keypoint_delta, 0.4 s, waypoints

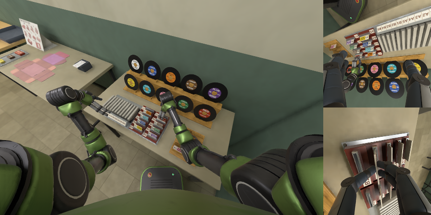R 3 781 425, -27 91 -31, -46 -40 -79, 0, tips 0 -9 145, 12 7 147, -12 7 147. L -369 563 390, 42 89 17, -58 12 81, 126, tips 0 75 145, 12 -74 147, -12 -74 147. Base. Camera 878, 0 83 56, 100 0 0

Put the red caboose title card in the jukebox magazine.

R499508497t500505497i500494498m500495498 L500500500500500500500500500 B500500500
